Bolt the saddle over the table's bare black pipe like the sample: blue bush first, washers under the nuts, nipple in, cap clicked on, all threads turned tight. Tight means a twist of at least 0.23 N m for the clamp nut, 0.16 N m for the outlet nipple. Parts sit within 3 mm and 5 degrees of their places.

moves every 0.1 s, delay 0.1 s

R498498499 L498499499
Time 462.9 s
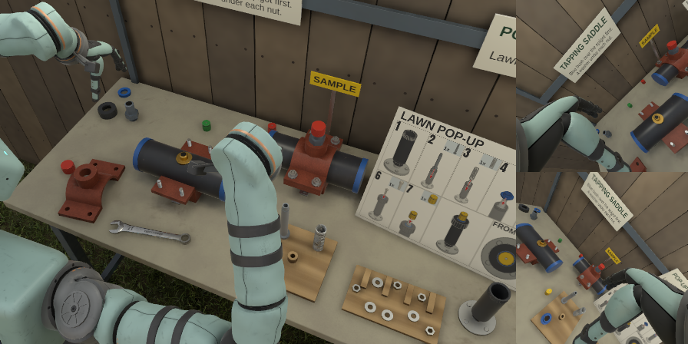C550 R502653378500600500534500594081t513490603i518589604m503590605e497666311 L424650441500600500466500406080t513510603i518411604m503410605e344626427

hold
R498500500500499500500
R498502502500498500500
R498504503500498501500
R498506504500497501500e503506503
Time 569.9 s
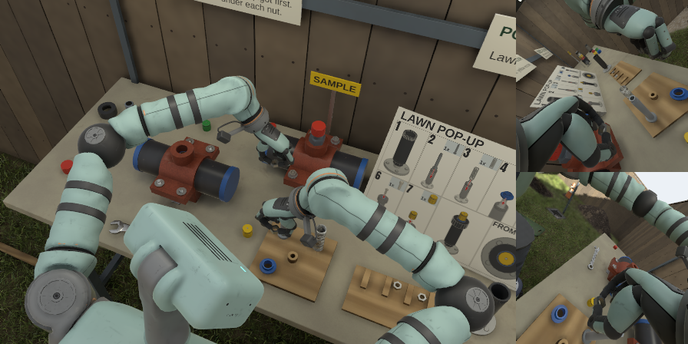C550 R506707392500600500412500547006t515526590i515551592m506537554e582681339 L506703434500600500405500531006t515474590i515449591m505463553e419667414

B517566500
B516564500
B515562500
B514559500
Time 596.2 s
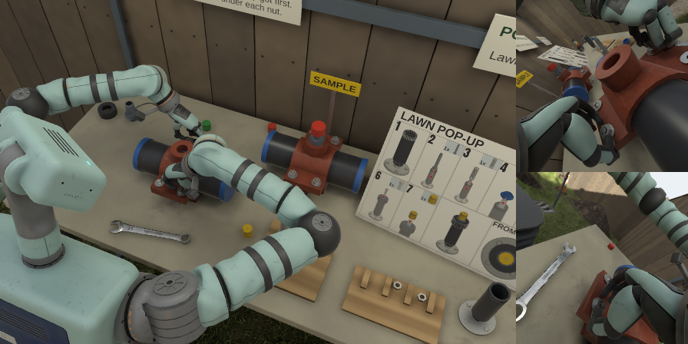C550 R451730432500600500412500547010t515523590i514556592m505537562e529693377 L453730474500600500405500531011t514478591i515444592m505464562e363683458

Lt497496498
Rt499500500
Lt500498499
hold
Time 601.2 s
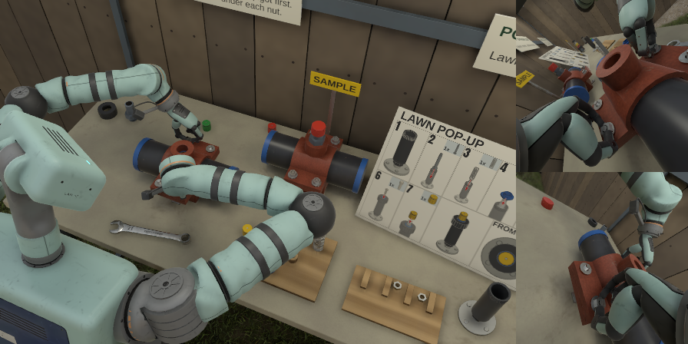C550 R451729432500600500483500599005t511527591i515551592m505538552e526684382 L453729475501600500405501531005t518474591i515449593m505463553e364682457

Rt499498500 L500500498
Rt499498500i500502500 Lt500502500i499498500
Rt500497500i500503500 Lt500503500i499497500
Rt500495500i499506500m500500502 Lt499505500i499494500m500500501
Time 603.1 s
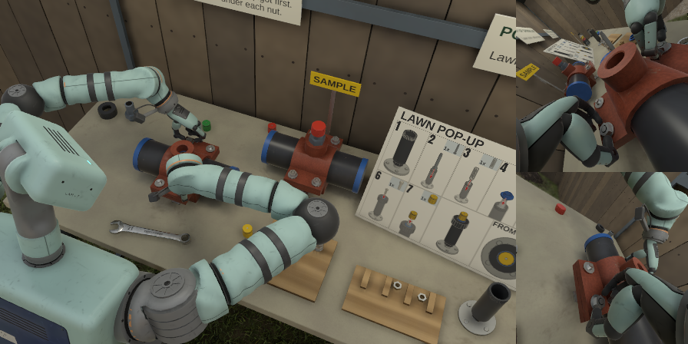C550 R452730432500600500461500592014t514521591i514559592m505537562e529687378 L453730475500600500401500514014t514479591i514442592m505464562e360678457

R499498499500470501500 L499498499500487500500
R499499499500470500500
R499499500500471500500
R499499500500471500500
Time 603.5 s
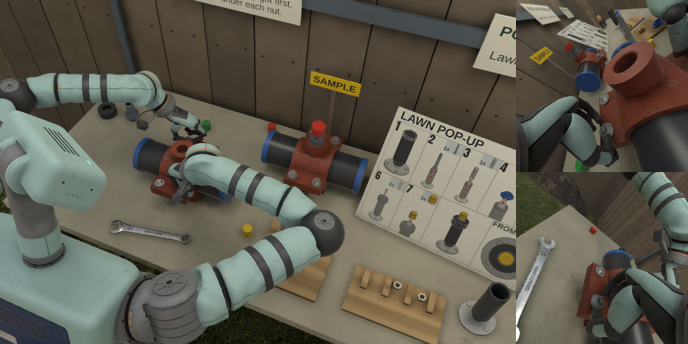C550 R452730432500600500425500566014t514521591i514558591m505537562e530690376 L453730475500600500400500499014t514479591i514442592m505464562e359676457

R499498499501471500500 L499498499
R499499499501471500500
R499499499500470500500
R499498499500472499500
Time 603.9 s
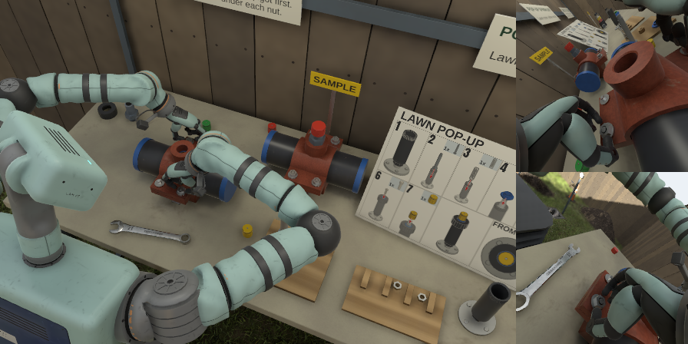C550 R452730432500600500404500528014t514521591i514558591m505537562e527694380 L453730475500600500400500499014t514479591i514442592m505464562e359676457

R499498499500483499500
hold
R499499498
hold
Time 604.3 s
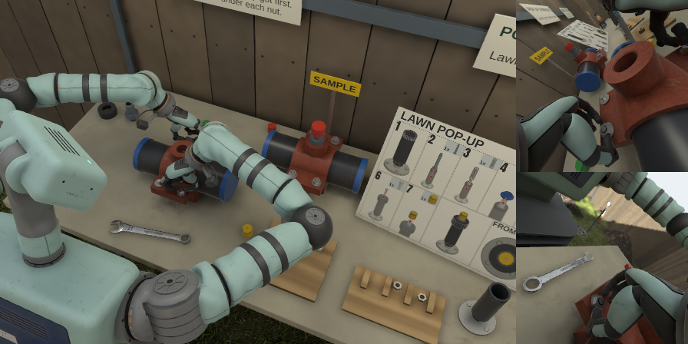C550 R451729432500600500400500507014t514521591i514558591m505537562e525694382 L453730475500600500400500499014t514479591i514442592m505464562e359676457

hold
hold
Rt501505500i500496500 Lt501496500i501505500
hold
Ri501496501 Lt500496500i500505500
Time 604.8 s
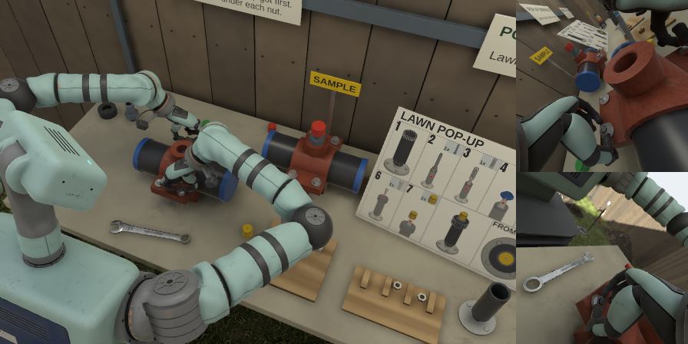C550 R451730432500600500400500507010t514524591i514556591m505537562e525694382 L453730475500600500400500499009t515477591i515445592m505464562e359676457

Ri500495500 Li500505500
Rt500497500i501495500 Lt499503500i500505500
Rt500496500i501495500 Li501505500
Rt501507497i502492496m500500499 Lt501492496i502509495m500500499
Rt502518491i503484489m500500497 Lt502481491i504516488m500500498
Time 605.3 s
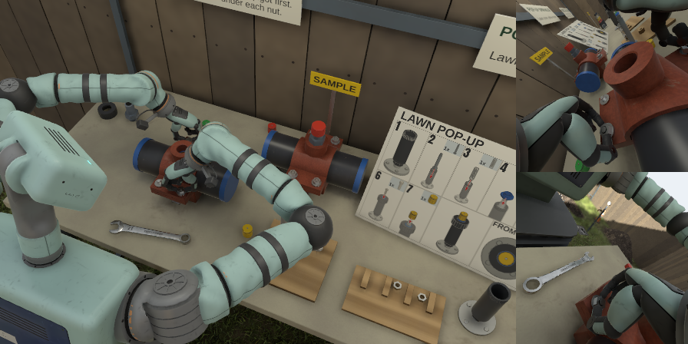C550 R451730432500600500400500507009t514523591i515552592m505537562e525694382 L453729475500600500400500499008t514478591i515449593m505464562e359676457

Rt503524486i505479483 Lt503475486i505522482m500500497
Rm500500497 Li505522482m500500497
R500499499500504501500t503524485i505477482m500500497 L499499499500504500500t504476485i506524481m500500497
R500499500500511501500 L500499499500511500500i506524480m500500497
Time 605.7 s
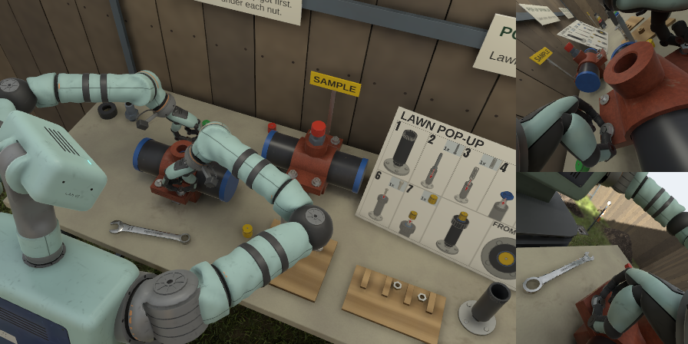C550 R451730432500600500400500508005t514526590i515551592m505537559e526694381 L453729475500600500400500500005t514474590i515449593m505464559e359676457

R500499499500515500500m500500497 L500499498500516500500
R500499499500517500500 L500499498500517500500m500500497
R500499500500518500500 L500499498500518500500
R500499500501518500500m500500498 L501499497500518499500
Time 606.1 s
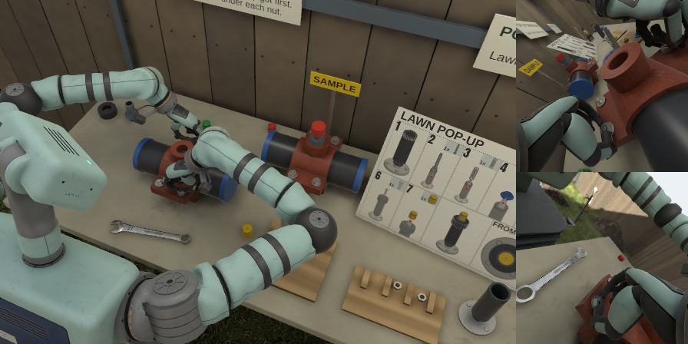C550 R451729432500600499405500531005t512527590i516551592m505537556e528692378 L453729475500600500403500523004t517474591i515449593m506464555e363682458

R501499500501517500500 L501500497501516499500t500477484m500499498e514507499
R501499500500515500500 L500500497500514500500
R501499501500512500500t509524484m500501498 L500500497500513500500
R501499501500511500500 L500500497500512500500
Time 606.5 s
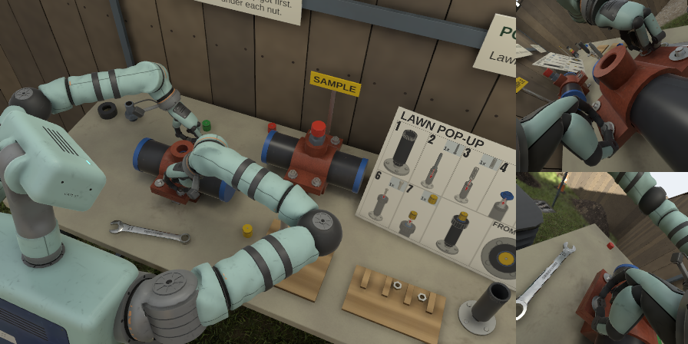C550 R451729432500600500414500551005t509527590i516551592m505537554e529690377 L453729475500600500410500544005t519474591i515449593m506463553e367684457

R501499501500510500500 L500500497500510500500
R501500500500510500500 L500500497500510500500
R501500500501510500500 L500500497500510500500
R501500500501510500500 L500500496500510500500t496477484i506525479e512510497
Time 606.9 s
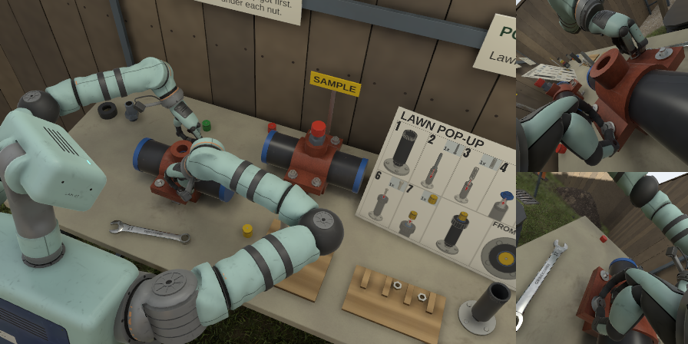C550 R451729432500600500422500563005t509526591i516551592m505538552e530689376 L453729475500600500418500557005t521474591i515449593m506463553e372685456

R502500500500508501500 L499500496500508500500e509510498
Rt511524483i504477483 L499500497
R502500501500502500500
L499500497
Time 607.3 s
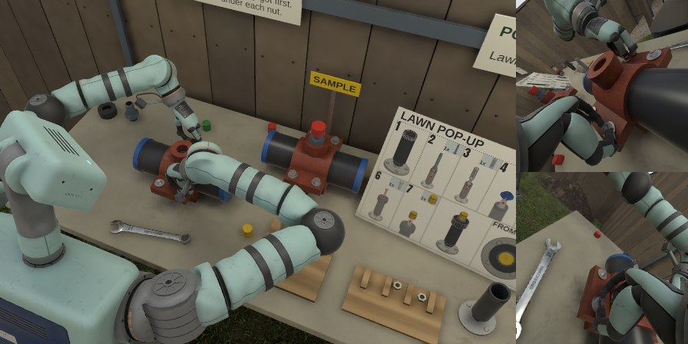C550 R451729432499600500427500569005t508527591i516551592m505538552e530688376 L453729475500600499422501563005t521474591i515449593m506463553e373687456

hold
Lt494476483i506525477
R501500500t511525482
hold
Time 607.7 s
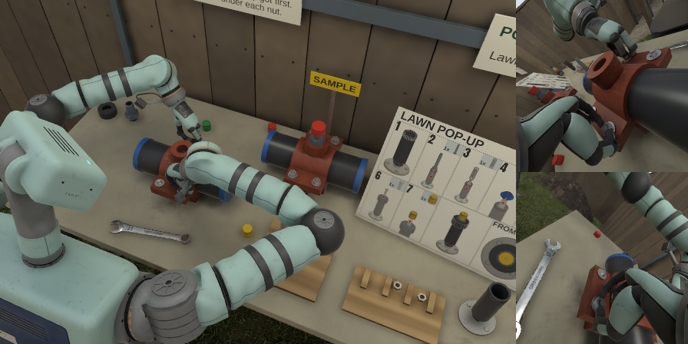C550 R451729432500600500427500569005t509527591i516551592m505538552e530688376 L453729475500600500422500563005t521474591i515449593m506463553e373687456

hold
Rt507514493i501487493 Lt497487493i503515491
Rt499500500i500499500 Lt501500500i500501500
Rt500499500i500501500 Lt500501500i500499500
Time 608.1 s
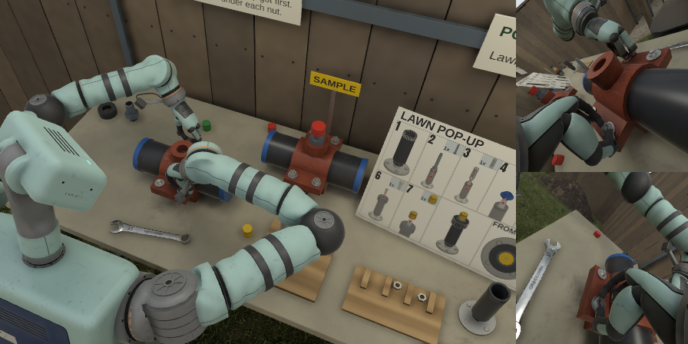C550 R451729432500600500427500569006t509526591i515552592m505538552e530688376 L453729475500600500422500563005t520474591i515449593m506463553e373687456

Rt500498500i501502500 Lt501502500i500498500
Rt500497500i500502500 Lt500502500i500497500
Rt500497500i500503500 Lt500503500i500497500
Rt502495500i499506499m500499504 Lt497507500i499493499m500501503
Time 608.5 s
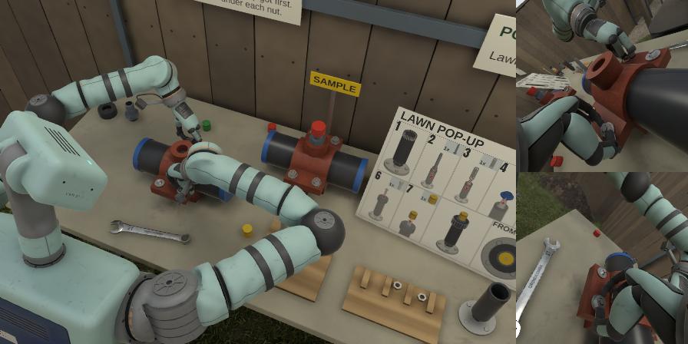C550 R452730432500600500428500569009t509524591i516554592m505538552e530689376 L453730475500600499423500563009t521477591i515447593m506463553e373687456

Rt504496500i499505499m500498506 Lt495505500i499495499m500500505
Rt504498500i499502500m500499507 Lt495501500m500500506
Ri499500500m500500505 Li500499499m500500505
Rm500501504 Li500500499m500500504
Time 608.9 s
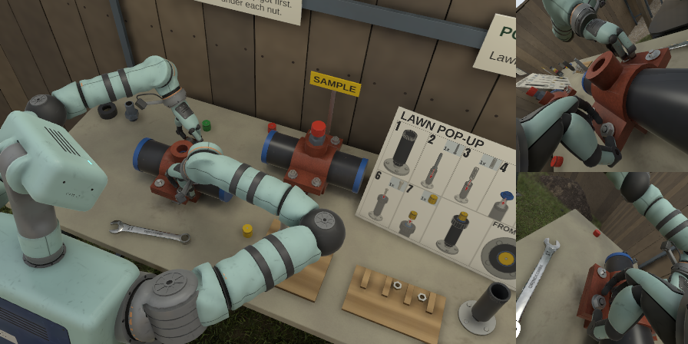C550 R452730432500600500428500569015t513520591i515559592m505536559e530689376 L453730474500600500423500563016t516481591i514441592m506463558e373687456

Rt501500500 Lt499499499m500500503
hold
Rm500500501
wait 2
R500498500500491500500 L499499499501491500500
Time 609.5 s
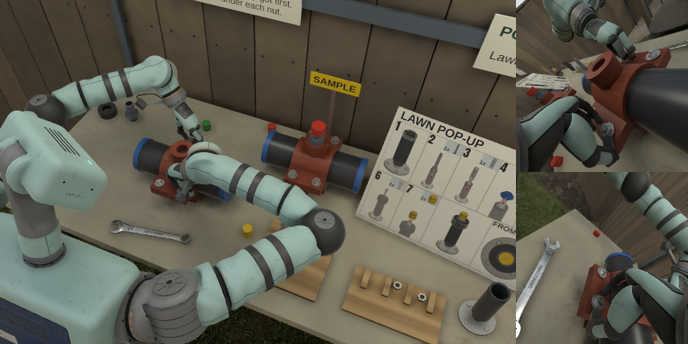C550 R452730432500600500428500569015t514520591i514558592m505537562e530689376 L453730474500600500423500563014t515480590i514442591m505463562e373687456

R500498500500482500500 L498499499501481500500
R499499500500478500500 L498498499500478500500
R498499499500478500500 L498498499500478500500
R499499499500478500500 L498498499500478499500
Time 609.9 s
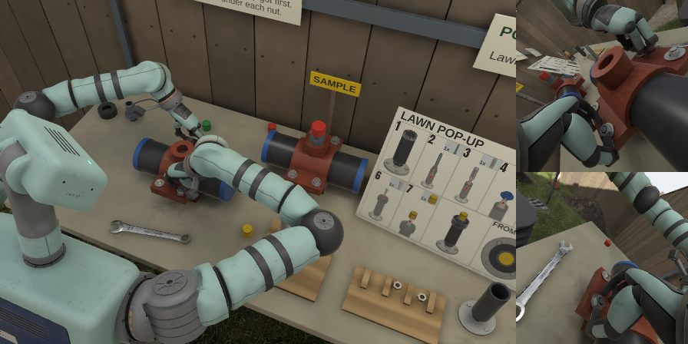C550 R452730432500600500411500545015t514520591i514558592m505537562e529691377 L453730475500600500407499537014t515480590i514442591m505463562e365685458

R499499499500480500500 L499499499500480499500
R499499499500487500500 L499499499500488500500
hold
L499498499
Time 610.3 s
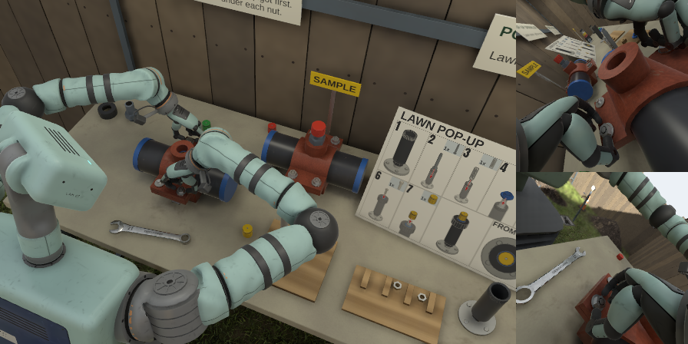C550 R452730432499600500403499526015t514520591i514558592m505537562e528693379 L453730475500600500402500518014t515480590i514442591m505463562e361683458

hold
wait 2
Rt501505500i501495500 Lt500495500i501505500
hold
Ri501495500 Li501505500
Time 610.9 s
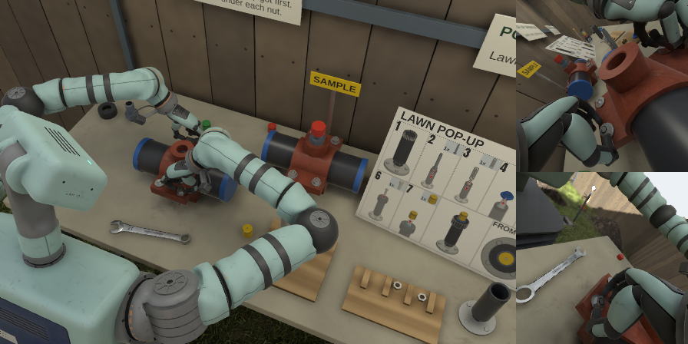C550 R452730432499600500403500526010t514523591i515555592m505537562e528693379 L453730475500600500402500518010t515477590i515445592m505463562e361683458

Ri500495500 Li500505500
Rt500502500i500499500 Lt499503500i500505500
Rt500501500 Li500505500
Rt501507496i502491495m500500499 Lt501492497i502508496m500500499
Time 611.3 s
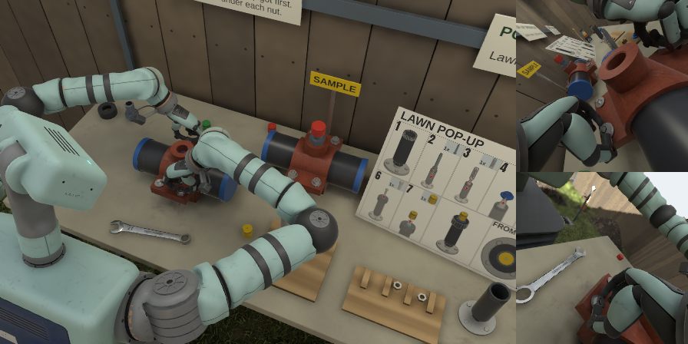C550 R452730432499600500403500526007t515525591i515553592m505537562e528693379 L453729475500600500402500519008t514478590i515449592m506463562e361683458

Rt502516491i504482489m500500497 Lt502481492i503516489m500500497
Rt503522486i505477483 Lt503475486i505521482
Rm500500497 Lt503477486m500500497
R500498499501504500500t503523485i506476483m500500497 L499499498500504500500t503475485i504524481m500500497
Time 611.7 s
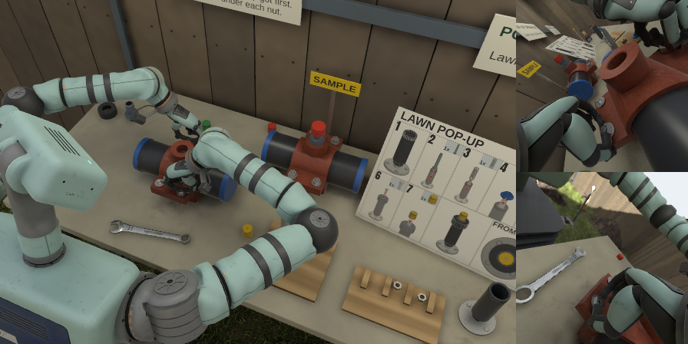C550 R452730432500600500404500526005t515526590i515552592m505537559e528693379 L453729475500600500402500519005t514474590i516449592m506463559e361683458

R500498499501511500500i506476482 L500499498500511499500i505524481
R500499499500516500500m500500497 L500499498500515499500t503476484i505524480m500500497
R500499499500517500500 L500500498500517500500
R501499499500518500500 L501500498500518500500
